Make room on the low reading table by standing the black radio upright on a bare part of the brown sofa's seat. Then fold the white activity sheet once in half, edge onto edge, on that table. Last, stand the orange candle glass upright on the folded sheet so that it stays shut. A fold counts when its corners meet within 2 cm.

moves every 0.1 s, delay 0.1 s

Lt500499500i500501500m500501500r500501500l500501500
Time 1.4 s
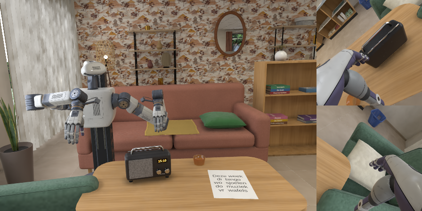C511 R397595535500600500501500400096t515488623i521606624m504606625r487607622l472604602e318557589 L494609615500600500499500600096t515512623i521394624m504394625r487393622l472396602e503622691

L499500496t500489501i500512501m500512500r500512500l500509505e504494502
L497499489500499500500t500488501i500514501r500512500l500508504e509485504
L494499478500497500500t500486501i500513500m500512500r500512500e516476499
L492498467500496500500t500487500i500512500m500512500r500512500l501511503e520471489
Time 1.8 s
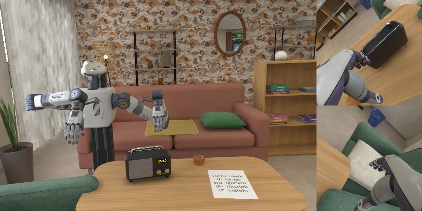C511 R397594535500600500501500400096t515488623i521606624m504606625r487607622l472604602e318557589 L493608612500600500498500600080t515501624i521407625m504405625r487404622l472404607e505620691

L489498458500495500500t500488500i500512500m500512500r500512500l500513502e524466479
L487496451499494500500t500488500i500512500m500512500r500512500l500512501e525457473
L486496448499494500500t500489500i500506500m500512500r500512500l500507499e524453468
L485496446499494500500t500492500i500505500m500505500r500505500l500501499
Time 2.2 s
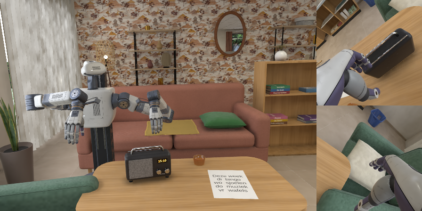C511 R397595535500600500501500400096t515488623i521606624m504606625r487607622l472604602e318557589 L489607596500600501491499600050t515486625i521422625m504420625r488420622l473420610e514607685

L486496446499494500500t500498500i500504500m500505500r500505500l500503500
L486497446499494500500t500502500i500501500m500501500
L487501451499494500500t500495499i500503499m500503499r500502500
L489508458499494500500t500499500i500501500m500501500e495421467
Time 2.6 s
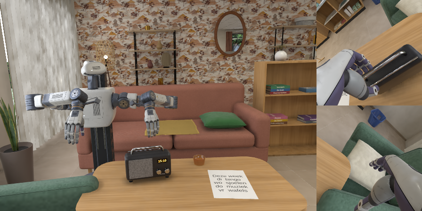C511 R397595535500600500501500400096t515488623i521606624m504606625r487607622l472604602e318557589 L483606576501600501484499599041t515482625i521426625m504426625r488426622l473423610e521579671

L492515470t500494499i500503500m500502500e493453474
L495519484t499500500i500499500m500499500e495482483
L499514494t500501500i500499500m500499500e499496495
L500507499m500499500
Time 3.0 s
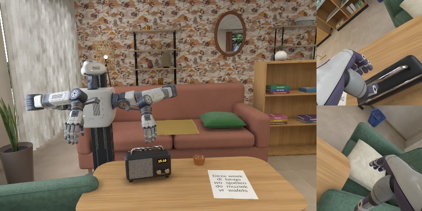C511 R397595535500600500501500400096t515488623i521606624m504606625r487607622l472604602e318557589 L480612566501600501479500598036t515478624i521427625m504427625r488426622l473424610e519557661

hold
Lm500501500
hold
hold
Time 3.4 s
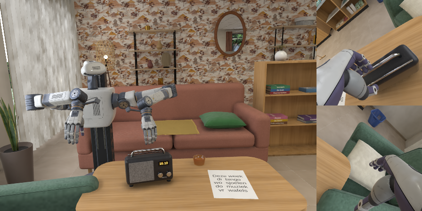C511 R397595535500600500501500400096t515488623i521606624m504606625r487607622l472604602e318557589 L480613565500600500480500598038t515480624i521427625m504427625r488426622l473424610e519557661

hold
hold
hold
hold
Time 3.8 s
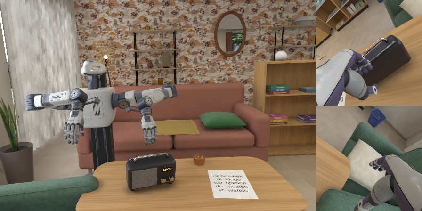C511 R397595535500600500501500400096t515488623i521606624m504606625r487607622l472604602e318557589 L480613565500600500480500598038t515480624i521427625m504427625r488426622l473424610e519557661

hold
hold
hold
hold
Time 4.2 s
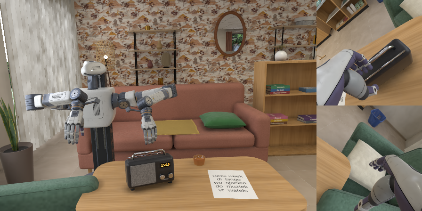C511 R397595535500600500501500400096t515488623i521606624m504606625r487607622l472604602e318557589 L480613565500600500480500598038t515480624i521427625m504427625r488426622l473424610e519557661

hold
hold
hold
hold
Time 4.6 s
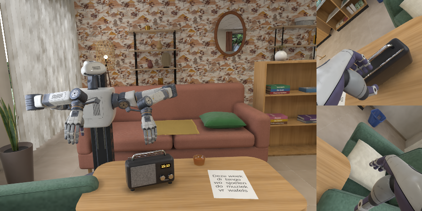C511 R397595535500600500501500400096t515488623i521606624m504606625r487607622l472604602e318557589 L480613566500600500480500598038t515480624i521427625m504427625r488426622l473424610e519557661

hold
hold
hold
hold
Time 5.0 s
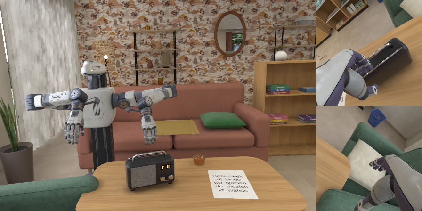C511 R397595535500600500501500400096t515488623i521606624m504606625r487607622l472604602e318557589 L480613566500600500480500598038t515480624i521427625m504427625r488426622l473424610e519557661

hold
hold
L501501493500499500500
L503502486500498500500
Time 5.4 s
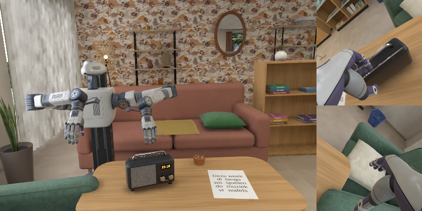C511 R397595535500600500501500400096t515488623i521606624m504606625r487607622l472604602e318557589 L480613565500600500480500598038t515480624i521427625m504427625r488426622l473424610e519557661

L504502477500497500500
L505503471500496500500
L506503467500495500500
L507504467500495500500
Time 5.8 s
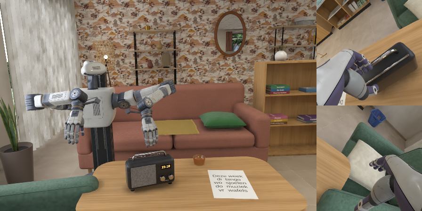C511 R397595535500600500501500400096t515488623i521606624m504606625r487607622l472604602e318557589 L481614556500600500475500597038t515480624i521427625m504427625r488426622l473424610e515549654

L506508471499496500500
L505513476499496500500
L503518485
L501521494
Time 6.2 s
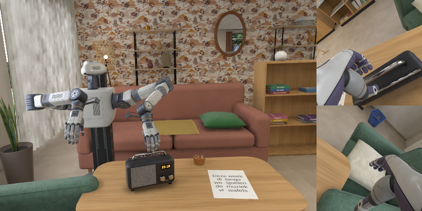C511 R397595535500600500501500400096t515488623i521606624m504606625r487607622l472604602e318557589 L483618546500600500470500595038t515480624i521427625m504427625r488426622l473424610e510544642

L501521500
L500518501
L500511500
hold
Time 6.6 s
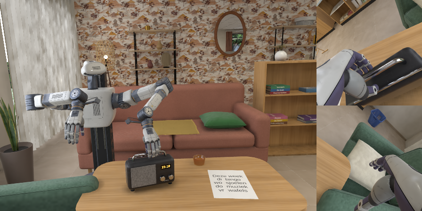C511 R397595535500600500501500400096t515488623i521606624m504606625r487607622l472604602e318557589 L484625545500600500469500595038t515480624i521427625m504427625r488426622l473424610e509546639

hold
hold
Lt500496500i500504500m500505500r500505500l500503500
hold
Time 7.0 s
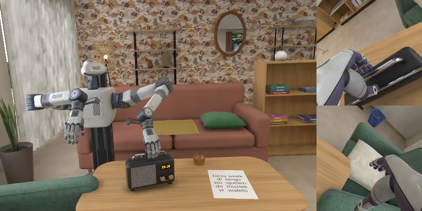C511 R397595535500600500501500400096t515488623i521606624m504606625r487607622l472604602e318557589 L483626545500600500470500595038t515480624i521427625m504427625r488426622l473424610e509546639

Lt500496500i500504500m500505500r500505500l500503500
Lt500497500i500504500m500505500r500505500l500503500
Lt500497500i500504500m500505500r500505500l500504500
Lt500497500i500504500m500505500r500505500l500504500
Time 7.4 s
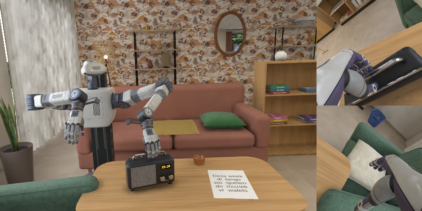C511 R397595535500600500501500400096t515488623i521606624m504606625r487607622l472604602e318557589 L483626545500600500470500595026t515475624i521432625m504434625r488433622l473428610e509546639

Lt500496500i500504500m500505500r500505500l500505500
Lt500496500i500504500m500505500r500505500l500505500
Lt500496500i500504500m500505500r500505500l500505500
Lt500496500i500504500m500505500r500505500l500506500
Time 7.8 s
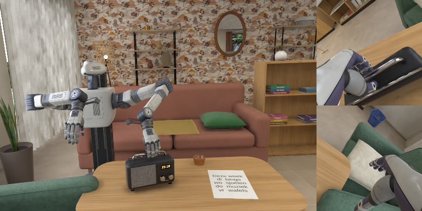C511 R397595535500600500501500400096t515488623i521606624m504606625r487607622l472604602e318557589 L483626545500600500470500595016t515470624i521437625m504441625r488440622l473434610e509546639

Lt500496500i500505500m500505500r500506500l500506500
Lt500496500i500505500m500505500r500506500l500506500
Lt499496500i500505500m500505500r500505500l500506500
Lt499496500i500505500l500506499
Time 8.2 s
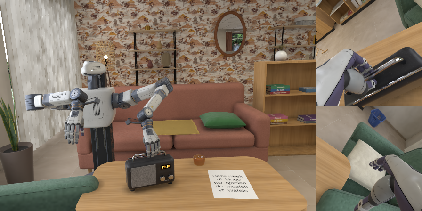C511 R397595535500600500501500400096t515488623i521606624m504606625r487607622l472604602e318557589 L483626545500600500470500595005t516466624i521443625m504447625r487447622l472442610e509546639

Lt500496500i500505500r500501499l500501499
Li500504500
Lt501489496i500505497m500503498r500502499l501502500
Lt503478491i499510495m500506497r501503499l501502500
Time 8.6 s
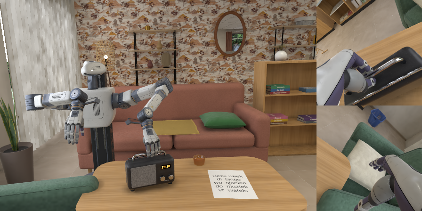C511 R397595535500600500501500400096t515488623i521606624m504606625r487607622l472604602e318557589 L483626545500600500470500595000t515462624i521448626m504450625r487447622l472443609e509546639

Lt504471485i499515492m501508496r501505498l501503499
Lt503474487r501505498l501505499
Lt503474487l500504499
Li493512494
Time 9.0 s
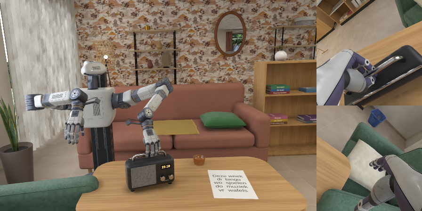C511 R397595535500600500501500400096t515488623i521606624m504606625r487607622l472604602e318557589 L484626545500600500470500595000t517458623i527451624m505454623r488450621l473443610e509546639

L499495500l500505499
L499491500
L500487500t503475488i497514494l502505498
L500482500
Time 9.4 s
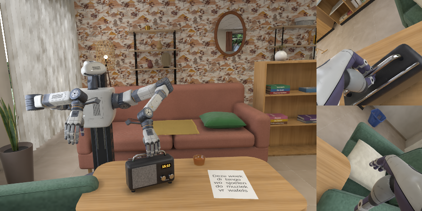C511 R397595534500600500501500400096t515488623i521606624m504606625r487607622l472604602e318557589 L484626545500600500470500595000t516458623i521449624m505454624r488451621l472446609e509546639

L499476500i500517492m499505497
L499467500i502518492l499499501
L499467500
L499472501
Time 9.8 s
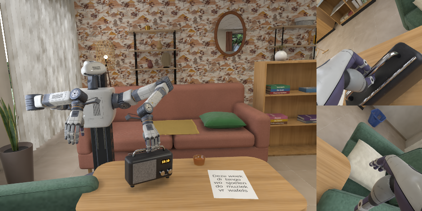C511 R397595534500600500501500400096t515488623i521606624m504606625r487607622l472604602e318557589 L484617545500600500469500595000t516458623i522448625m503454623r488450621l473447609e509544641

L499482501t502474487m502506497l500502499
hold
hold
hold
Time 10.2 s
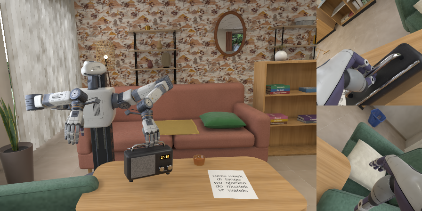C511 R397595534500600500501500400096t515488623i521606624m504606625r487607622l472604602e318557589 L483612545500600500470500595000t517458623i524449625m506454624r488450621l474446609e509542642

L500495501t501474488l501502499
R499494501e500495500 L500491501e501498501
R499486501e500487500 L500483501e501489501
R499477501e500479500 L499474501e501480501
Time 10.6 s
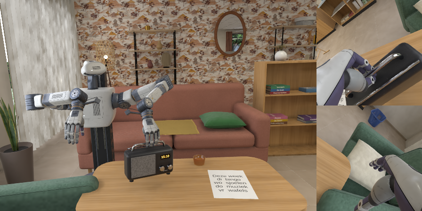C511 R397594534500600500501500400096t515488623i521606624m504606625r487607622l472604602e318556589 L484611545500600500470500595000t517458623i524449625m506454624r488450621l474446608e509542642

R499472501e501474500 L499467501t500474487l501501500e500474501
R499470501e501473500 L499466501e500474502
R500472501e501474500 L499468500e500474501
R500478501e500477500 L499474500e500475500
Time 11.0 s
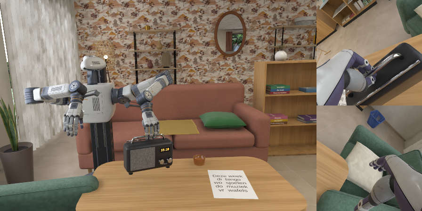C511 R397583534500600500501500400096t515488623i521606624m504606625r487607622l472604602e318547589 L484601545500600500470500595000t517458623i524449625m506454624r488450621l475445609e509533643

R499487501e499484499 L499484501e500481499
L500492501t500475488r500504498l502502499
hold
hold
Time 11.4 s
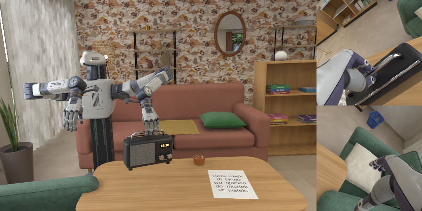C511 R397579535500600500501500400096t515488623i521606624m504606625r487607622l472604602e318541588 L484596545500600500470500595000t517458623i524449625m506454624r487450621l475446609e509526642

R500498501 Li495517492m499506496l501501499
hold
hold
Lm501507496l501499500 B500500503
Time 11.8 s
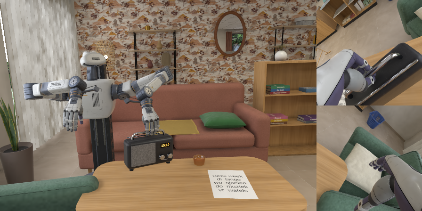C511 R397579535500600500501500400096t515488623i521606624m504606625r487607622l472604602e318541588 L484596545500600500470500595000t516458623i521448625m504455623r487451621l475446608e509527642

B500500508
B500499515
Lt502475488r501504498l497497501 B500499521
B500499526
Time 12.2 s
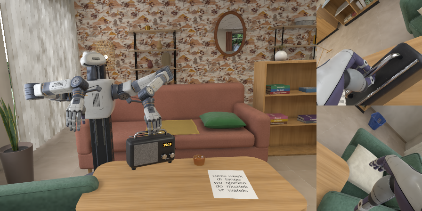C511 R401579535500600500504500400096t515488623i521606624m504606625r487607622l472604602e320541587 L488596548500600500467500594000t515458623i521449625m503455624r487450621l475445608e510527645

B500499531
B500498537
Lm502508495l500501500 B500498542
B500498547
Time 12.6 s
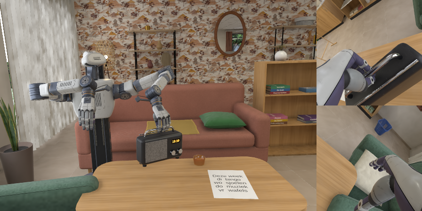C511 R416579538500600500514500401096t515488623i521606624m504606625r487607622l472604602e329541582 L500596559500600500458500591000t515458623i521449625m503455624r487451621l472443609e513527657

B499498553
B499497557
B500497561
B499497566
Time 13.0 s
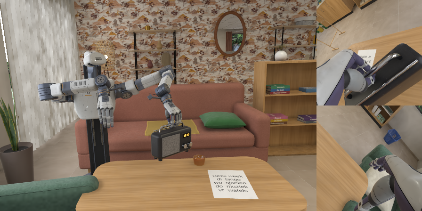C511 R438579546500600500529500404096t515488623i521606624m504606625r487607622l472604602e345541576 L518596580500600500444500583000t515458623i521449625m503455623r487451621l472444609e516527678

B499497569
B499496573
B498496576
B497495580
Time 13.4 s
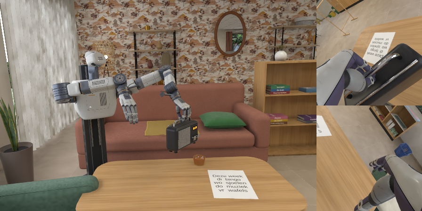C511 R465579561500600500548500412096t515488623i521606624m504606625r487607622l472604602e367541572 L536597611500600500428500570000t515458623i521449625m503455623r487451621l472444609e514527705

B497495582
Lt501475488m502509494r501503499l500501500 B497496584
B497496586
B497496587
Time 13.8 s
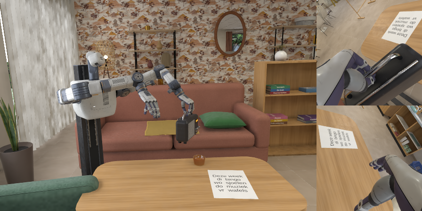C511 R491579586500600500568500426096t515488623i521606624m504606625r487607622l472604602e393541573 L548596652500600500414500550000t515458623i521449625m504455623r488451621l472444609e504527738

B496496587
B496496588
B495496588
B495497588
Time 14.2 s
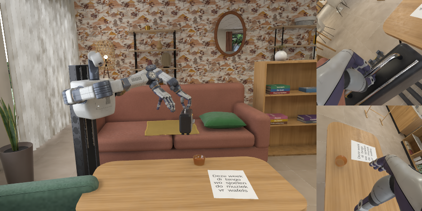C511 R511579619500600500584500446096t515488623i521606624m504606625r487607622l472604602e420541582 L550596697500600500404500527000t515458623i521449625m505455623r488451621l472445609e485527769

B495497589
B495497588
B495497586
B495498585
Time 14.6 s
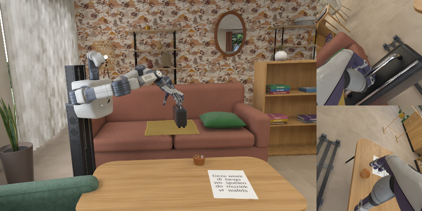C511 R522579657500600500595500470096t515488623i521606624m504606625r487607622l472604602e443541597 L540597743500600500400500501000t515458623i521449625m505455623r488451621l472445609e459527795

B495499582
B495499580
B495499578
B496500574
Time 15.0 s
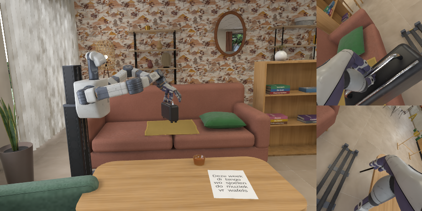C511 R523579695500600500600500493096t515488623i521606624m504606625r487607622l472604602e461541618 L520597782500600500403500477000t516458623i521449625m505455623r488451621l472445609e428527814

B496500571
B497500567
B497500564
B497500560
